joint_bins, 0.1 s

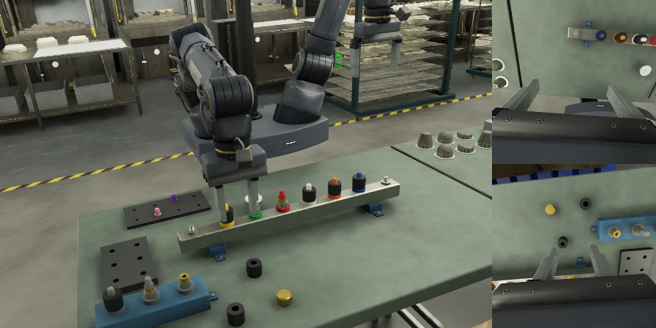R joints 1 60 -8 37 -13 82 -3, 662 -283 1026, 0 0 -100, -1 -100 0, 51. L joints -12 7 4 97 -20 82 19, 396 207 1185, 0 0 -100, 0 -100 0, 110. Torso joints 585. Base. Camera 1326 -481 1437, -86 29 -41, 34 94 -7

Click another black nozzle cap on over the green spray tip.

128 128 128 128 128 128 128 117 128 128 128 128 128 128 128 255 128 142 118 128
